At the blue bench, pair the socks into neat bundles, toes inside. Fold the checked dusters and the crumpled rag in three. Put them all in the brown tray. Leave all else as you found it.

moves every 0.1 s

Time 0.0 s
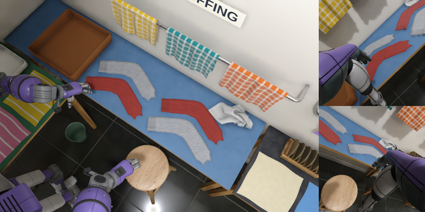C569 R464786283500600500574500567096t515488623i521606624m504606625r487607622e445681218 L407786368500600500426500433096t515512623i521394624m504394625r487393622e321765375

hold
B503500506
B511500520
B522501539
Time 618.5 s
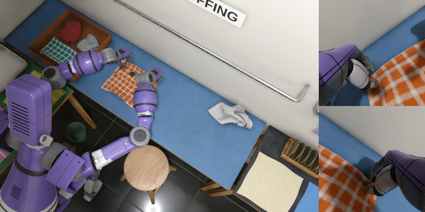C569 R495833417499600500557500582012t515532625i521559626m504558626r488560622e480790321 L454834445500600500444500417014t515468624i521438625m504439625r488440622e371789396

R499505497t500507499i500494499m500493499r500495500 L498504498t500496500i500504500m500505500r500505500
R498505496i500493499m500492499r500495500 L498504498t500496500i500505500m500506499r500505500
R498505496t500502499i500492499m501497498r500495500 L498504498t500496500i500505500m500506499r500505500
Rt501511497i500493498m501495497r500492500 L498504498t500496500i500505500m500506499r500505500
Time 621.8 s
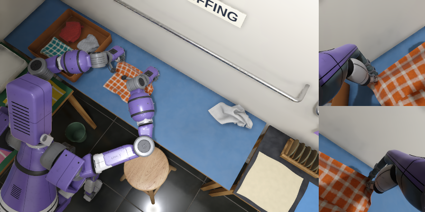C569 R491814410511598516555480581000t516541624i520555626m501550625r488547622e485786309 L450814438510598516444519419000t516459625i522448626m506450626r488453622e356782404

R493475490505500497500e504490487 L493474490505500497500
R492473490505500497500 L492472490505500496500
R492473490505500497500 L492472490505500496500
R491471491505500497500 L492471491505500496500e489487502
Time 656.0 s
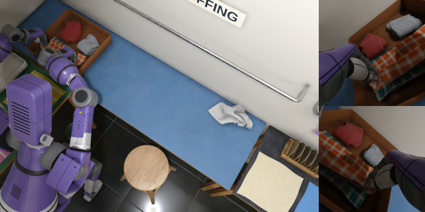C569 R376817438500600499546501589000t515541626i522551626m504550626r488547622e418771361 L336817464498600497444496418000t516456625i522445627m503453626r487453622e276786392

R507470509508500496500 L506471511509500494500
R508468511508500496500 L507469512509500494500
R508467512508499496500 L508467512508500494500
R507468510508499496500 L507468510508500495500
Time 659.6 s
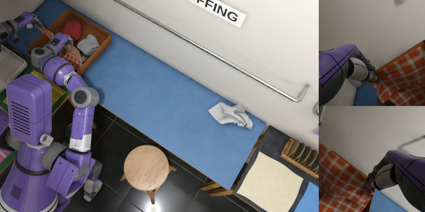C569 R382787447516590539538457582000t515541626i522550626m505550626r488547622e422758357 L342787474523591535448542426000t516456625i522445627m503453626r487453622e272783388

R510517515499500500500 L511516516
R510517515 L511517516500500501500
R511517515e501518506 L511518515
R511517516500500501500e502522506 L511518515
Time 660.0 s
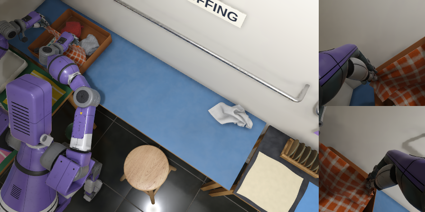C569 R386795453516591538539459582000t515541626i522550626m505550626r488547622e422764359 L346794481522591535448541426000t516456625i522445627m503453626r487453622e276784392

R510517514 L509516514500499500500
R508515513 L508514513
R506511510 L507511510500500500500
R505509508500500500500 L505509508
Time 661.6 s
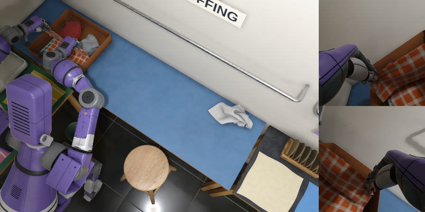C569 R385802450514591539538459583000t515541626i522550626m505550626r488547622e426770360 L345800478520591535448541425000t516456625i522445627m503453626r487453622e274785390

R489508482496499501500e503498499 L489509481497500502500
R490509482496500501500e503500499 L489511481496499502500
R491511483494500502500e501500500 L489512481494499503500
R492512485492500503500 L491513483493499504500
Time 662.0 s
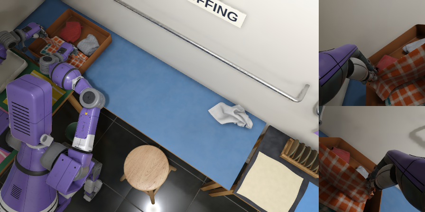C569 R381806443512594533539465585000t515541626i522551626m505550626r488547622e427770360 L340805469516594530447534422000t516456625i522445627m503453626r487453622e269786385

R492513486491500503500 L492514485492499504500
R492515486491500503500 L492515486492499504500
R492516488491500503500 L492517487491500505500
R493518490490501504500 L493519488490500505500
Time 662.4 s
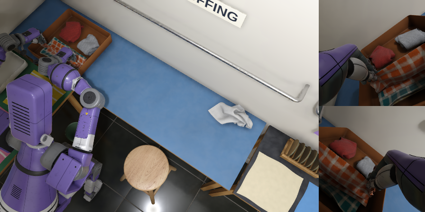C569 R378813437507598520540478589000t515541626i522551626m505550626r488547622e426772360 L337811463510598519446521418000t516456625i522445627m503453626r487453622e267786383

R494520491489501504500 L494521490490499506500
R496519493489501504500 L495521492490499506500
R497519494489501504500 L497520494490500505500
R498517496491501503500 L498519496491500504500
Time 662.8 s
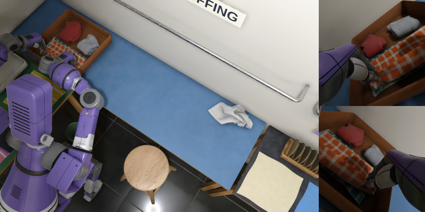C569 R376821434502600505543495590000t515542625i522551626m505550626r488547622e424777361 L335820460503600505446506416000t516456625i522445627m503453626r487453622e268787384

R498514498493501503500 L499516498493500504500
R499510499494500502500 L499512499494500504500
R500506499 L500506499
hold
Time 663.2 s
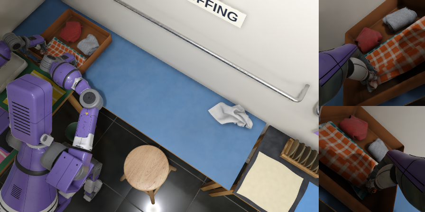C569 R375824433499600499543502590000t515542625i522551626m505550626r488547622e423779362 L334824459498600498446498416000t516455625i522445627m503453626r487453622e270787387

R500500500
hold
R500498500 L500498501
R499491499503501499500e500492499 L499490501503500498500
R499482499507501498500e502486498 L499481500507501496500
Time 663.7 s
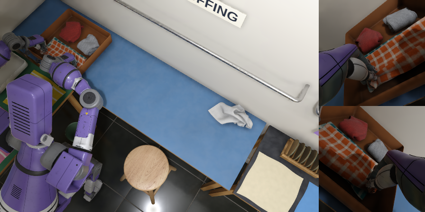C569 R375823433500600500543500590000t515542625i522551626m505550626r488547622e423778362 L334823459499600500446499416000t516455625i522445627m503453626r487453622e270787386

R499477499508500497500 L499477500508501495500
R500477500508500497500 L501477501507501495500
R501478502507500497500 L502477504507501496500
R502479504506500497500 L503477505506500497500
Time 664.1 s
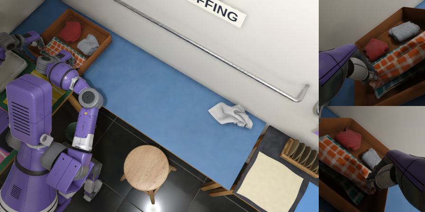C569 R375814434504599512543488589000t515542625i522551626m505550626r488547622e424773361 L335813460506599510445512417000t516455625i522445627m503453626r487453622e267786383

R503478506506499497500 L504477507506500496500
R504480507506499498500 L504479508506500496500
R503487505504499499500 L503487505
R501496502502500499500 L501495502
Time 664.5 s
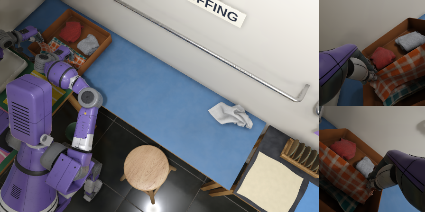C569 R377806436507598519542480589000t515542625i522551626m505550626r488547622e424769360 L336805463510598518446521418000t516456625i522445627m503453626r487453622e268785384

hold
hold
hold
hold
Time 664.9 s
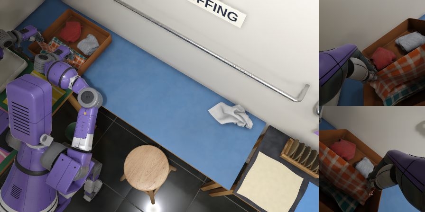C569 R377806436507598520542479588000t515541625i522551626m505550626r488547622e424769360 L336805463510598518446521418000t516456625i522445627m503453626r487453622e268785384

hold
hold
hold
hold
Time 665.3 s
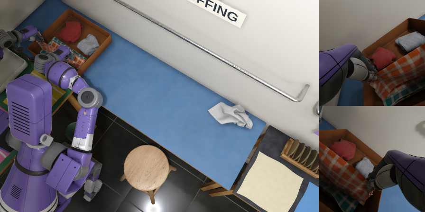C569 R377806436507598520542479588000t515541625i522551626m505550626r488547622e424769360 L336805463510598518446521418000t516456625i522445627m503453626r487453622e268785384

hold
hold
R502494502501500500500 L502494502502501499500
R503488505503500500500 L504487505503501499500
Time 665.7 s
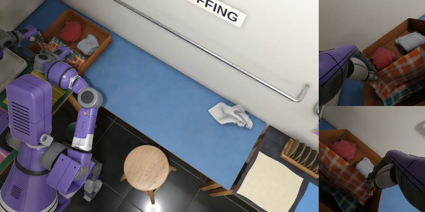C569 R377805437507598520542479588000t515541625i522551626m505550626r488547622e424769360 L336804463511598519446522419000t516456625i522445627m503453626r487453622e268785384

R504481506505500500500e503489496 L505479507505501499500
R504478506506499499500 L505475508506501499500
R503475505507499499500 L503472507507501498500
R501473504507500499500 L502471505507501498500e501494502
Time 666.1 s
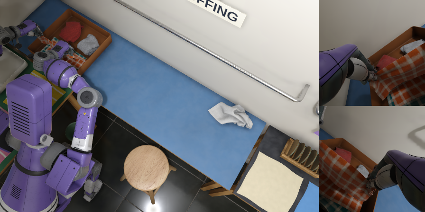C569 R378797439508596528541471587000t515541625i522551626m505550626r488547622e425765359 L338794467513596526445529422000t516456625i522445627m503453626r487453622e270784386

R499472501506500499500 L499471502506501498500
R497470499505500498500 L498469500505501498500
R496471498504500498500 L496470498504500497500
R495470497504500498500 L495471496503500497500
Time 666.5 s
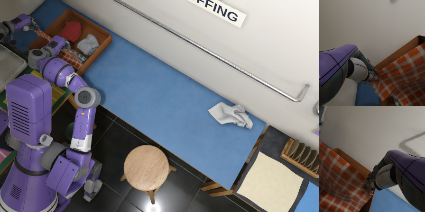C569 R378785440510593534540464584000t515541625i522551626m505550626r488547622e424760357 L338782467516593533445536425000t516456625i522445627m503453626r487453622e270782387

R494471494504500498500 L493471494503500497500
R492473492504501498500e492482493 L492473492503500498500
R489474489504500499500e491475490 L490474489503500498500
R488476486503500499500e492476489 L488477486503500498500
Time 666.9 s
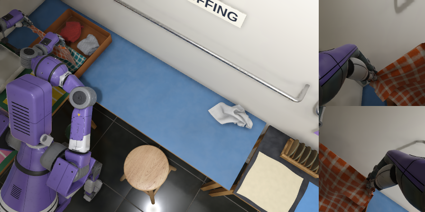C569 R374773437513591539540459582000t515541625i522551626m505550626r488547622e420752355 L335771464520591536446541426000t516456625i522445627m503453626r487453622e270781386

R487480484503500499500e492482492 L487480485503500498500
R487487485502500499500 L487487485502500499500
R490492487502500499500 L489492487502500499500
R492495489 L492495489
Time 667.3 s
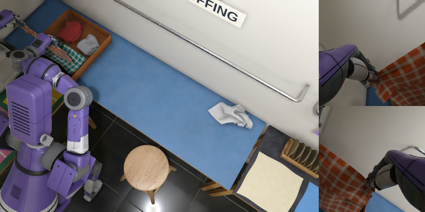C569 R369767431514589543539455581000t515541625i522551626m505550626r488547622e418747352 L329764458521589540447545428000t516456625i522445627m503453626r487453622e266780382

R495498493 L495497493
hold
L500501500
hold
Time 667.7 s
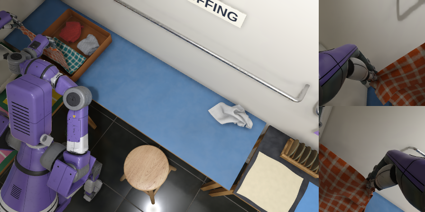C569 R368766429514589543539455580000t515541625i522551626m505550626r488547622e418746352 L328764456522589540448545428000t516456625i522445627m503453626r487453622e265781380

hold
R500501500 L500501500
R501505501 L501506501
R501511501 L501512502
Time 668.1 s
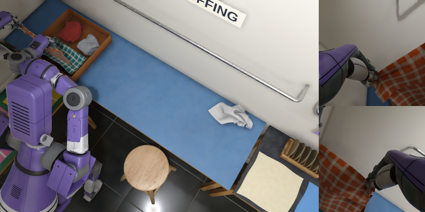C569 R368767429514589543539455580000t515541625i522551626m505550626r488547622e418746352 L328765456522589540448545428000t516456625i522445627m503453626r487453622e265781380

R503518503501501499500 L502518504
R504522506 L504521506500501499500
R507521510 L507521510
R509519514e505509504 L509519514
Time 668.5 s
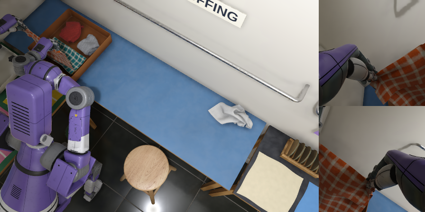C569 R370775431515589544539454580000t515541625i522551626m505550626r488547622e419751354 L330773459523589540447546428000t516456625i522445627m503453626r487453622e263782378

R512516516e505507503 L512516517
R512515517 L512515517
R512516517 L512516517
R511517516500501500500 L511517517500500500500
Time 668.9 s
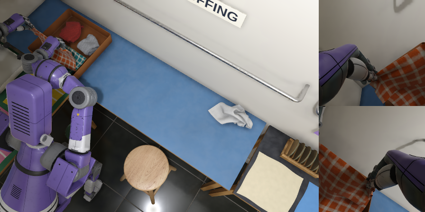C569 R375781438515589543539454580000t515541625i522551626m505550626r488547622e421754355 L335779466523589540447545428000t516456625i522445627m503453626r487453622e266783382

R511517515 L512517516e507500510
R511517515 L511517516e507500509
R512516516e505516505 L511516516e507500508
R511518516e505521506 L511518516
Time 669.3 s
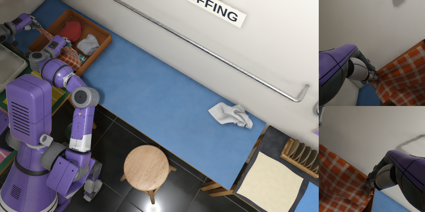C569 R379789444516589543540454580000t515541625i522551626m505550626r488547622e422760358 L340786472523589539447545428000t516456625i522445627m503453626r487453622e269783386

R511517516e503519506 L511517516501501500500
R511516515501500500500 L511517516
R511515516 L511516516
R512516516 L511516516501500499500
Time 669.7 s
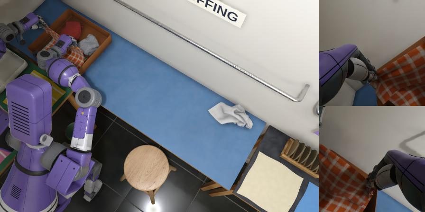C569 R384795451516589543540454579000t515541625i522551626m505550626r488547622e423766359 L344793479523589540446546429000t516456625i522445627m503453626r487453622e273784390

R510515515501500500500 L510515516
R509514514 L509513514
R507510511501500499500e499514503 L508510511
R506507508e499512503 L506507508
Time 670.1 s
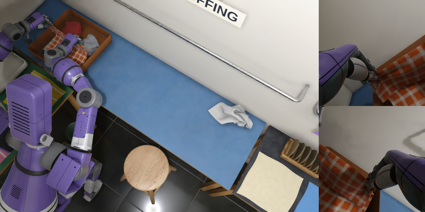C569 R388801457516588544540453579000t515541625i522551626m505550626r488547622e423772361 L348799485524588540447546429000t516455625i522445627m503453625r487453622e277786393

R503505504e500509502 L503504505
hold
hold
hold
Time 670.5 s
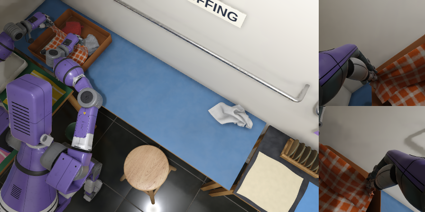C569 R389802458516588544540453579000t515541625i522551626m505550626r488547622e423774361 L349800486524588540447547429000t516455625i522445627m503453625r487453622e278786394

hold
hold
hold
R498497497501500500500 L497499496501499499500
R495494493 L494497491501499498500
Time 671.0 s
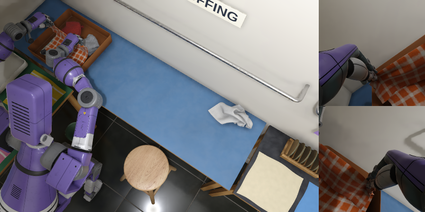C569 R388802458516588545540453579000t515541625i522551626m505550626r488547622e423774361 L349800486524588541447547429000t516455625i522445627m503453625r487453622e278786394

R493493488502499499500 L491496486502499498500
R491495486502499498500 L489496484502498498500
R491498484501499498500 L489499482501499498500
R489500483 L489501481500499499500
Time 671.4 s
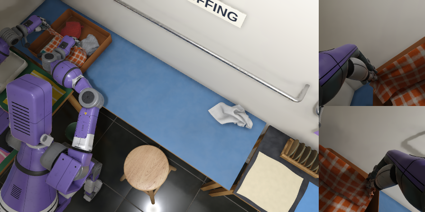C569 R385800452518587547538450578000t515541625i522551626m505550626r488547622e425772360 L345798479526586543450550429000t516455625i522445627m503453625r487453622e271786388

R489502482e502496499 L489504482
R489505482500499500500e504496498 L489505482
R490507483 L489507482500500499500
R490509484501500499500 L490509483
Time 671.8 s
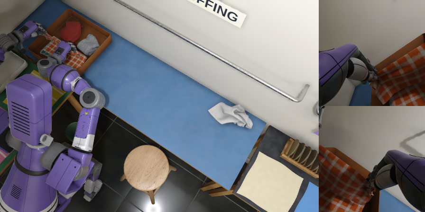C569 R380801445517586547536450578000t515541625i522551626m505550626r488547622e426771360 L340800472526586544451551429000t516455625i522445627m503453625r487453622e265786381

R491511485501500499500 L490512485501500499500
R491513486 L490513486
R492514487e500512502 L491515486500499499500
R492515488e499518503 L492516487
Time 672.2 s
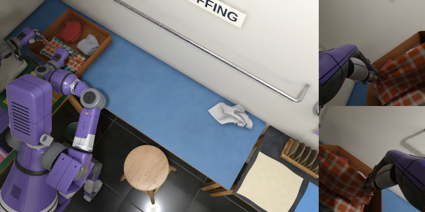C569 R377806439518586548536448578000t515541625i522551626m505550626r488547622e426774361 L336805466526585545452552429000t516455625i522445627m503453625r487453622e260785374

R493518489500499499500 L493518489
R495518491 L495518491
R496518493e501516501 L496518493
R497516495499500500500e500520501 L497516495
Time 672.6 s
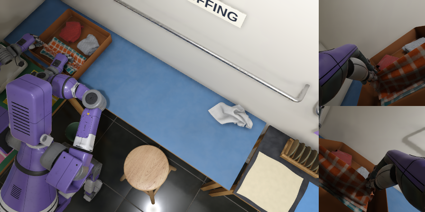C569 R375813435518585549535448578000t515541625i522551626m505550626r488547622e427781361 L334812462527585545452552429000t516455625i522445627m503453625r487453622e257784369

R498514497 L498514496
R499511498 L499511497
R500506499
L500502500
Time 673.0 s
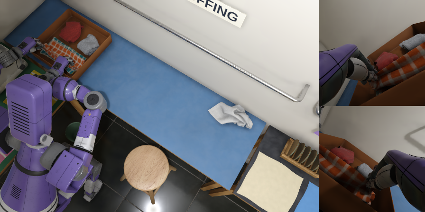C569 R374818434518586548535449579000t515541625i522551626m505550626r488547622e426785361 L333817461526585545452552429000t516455625i522445627m503453625r487453622e257784368

hold
hold
R500495501 L500494502
R501489502 L501488503499500500500
R502483504 L503481505
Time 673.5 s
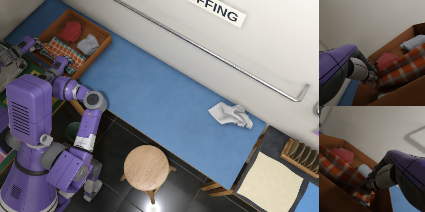C569 R374817434518586548535449579000t515541625i522551626m505550626r488547622e426784361 L333816461527586545452552429000t516455625i522445627m503453625r487453622e257784369

R504479507 L504478507499500501500
R505478509500500501500 L505477508
R506480509 L505478509499501501500
R507480511 L507479512
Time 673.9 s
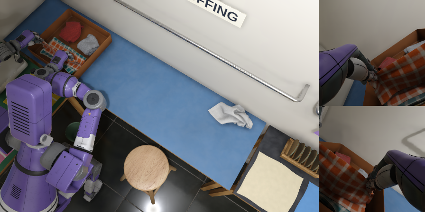C569 R376807438517586548535450579000t515541625i522551626m505550626r488547622e427781361 L335806464526587543451550428000t516455625i522445627m503453625r487453622e259784373

R508481513500501500500e500489499 L508481514
R508483515e499489499 L509482516
R510484516e499489499 L511483518501500500500
R511488517 L512487519
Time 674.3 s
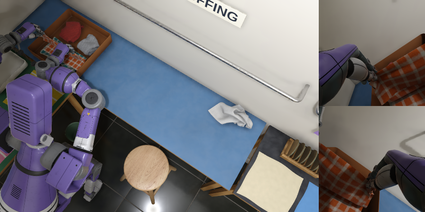C569 R379800444518586547536450579000t515541625i522551626m505550626r488547622e426776361 L339798471526587543451550429000t516455625i522445627m503453625r487453622e265786380

R512490518500501501500 L512491519500501501500
R512493520 L512493521e518498521
R512495521 L513495522
R512499520499500500500 L513498521499500501500
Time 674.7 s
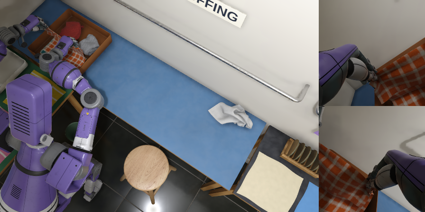C569 R385797452517587546537451578000t515541625i522551626m505550626r488547622e425776361 L344795479526587542450549429000t516455625i522445627m503453625r487453622e272785388

R512504519 L512504520
R510509515499500501500 L510509516499500501500
R507514511 L507514511
R503514505 L504514506
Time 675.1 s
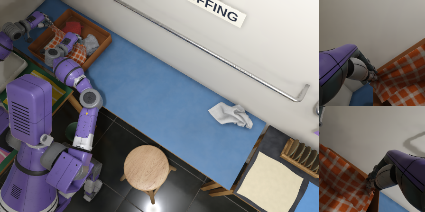C569 R389800458517588545538453579000t515541625i522551626m505550626r488547622e423778362 L349798486524588540449547428000t516455625i522445627m503453625r487453622e278786394

R501513502500500500500 L502513502
R500507500
R500503500 L500503500
hold
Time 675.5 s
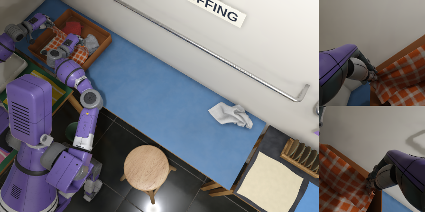C569 R389804459517588545538453579000t515541625i522551626m505550626r488547622e423780362 L349802486524588540449547428000t516455625i522445627m503453625r487453622e278787394

hold
hold
hold
R499502498 L498502497
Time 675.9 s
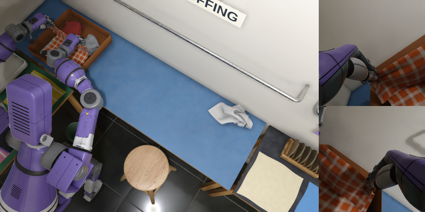C569 R389804459517588545538453579000t515541625i522551626m505550626r488547622e423780362 L349802486524588540449547428000t516455625i522445627m503453625r487453622e278787394

R497504495 L496504494
R496506492 L494506490
R495507490499500500500e504499499 L492507488
R494508488 L492508487500499500500
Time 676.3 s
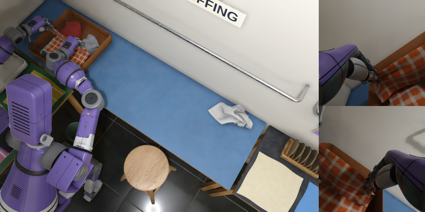C569 R388806456517588545538453579000t515541625i522551626m505550626r488547622e425781362 L347803483524588541449547428000t516455625i522445627m503453625r487453622e275788391

R493507488 L492508487
R493508488500499500500 L493508487
R493508488 L493509487499500500500
R493509488 L493510488
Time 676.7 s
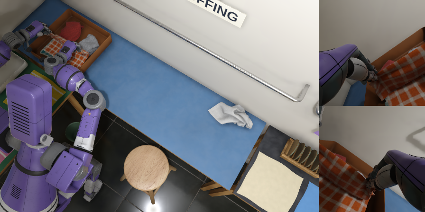C569 R385809451516588544537453580000t515541625i522551626m505550626r488547622e427782361 L344807478524588541449547428000t516455625i522445627m503453625r487453622e270788386

R493509489 L492510488500499500500
R494510489499499499500 L492510488
R494510489 L492510488499499499500
R494510490 L493511489
